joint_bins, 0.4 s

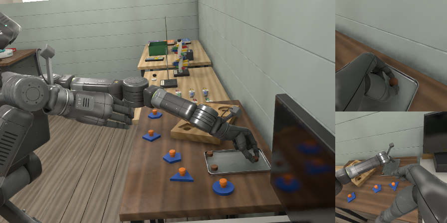R joints 81 33 -34 112 -96 79 -109, 462 -22 1096, -24 73 -64, 96 29 -2, 96, tips 15 -12 123, 21 106 124, 4 106 125, -13 107 122, -28 104 102. L joints 95 19 -94 43 44 -64 123, 801 264 847, 54 -16 -83, -29 -96 0, 8, tips 15 -30 124, 16 -62 126, 7 -44 70, -10 -40 62, -22 -40 56. Torso joints 188. Camera 878 -621 1377, -36 85 -38, 93 35 -8

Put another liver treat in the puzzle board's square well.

128 128 128 128 128 128 128 255 128 128 128 128 128 128 128 128 128 128 128 128 128 128 128 143 176 127 212 125 88 152 0 128 128 128 128 128 128 128 128 128 128 127 128 128 128 128 128
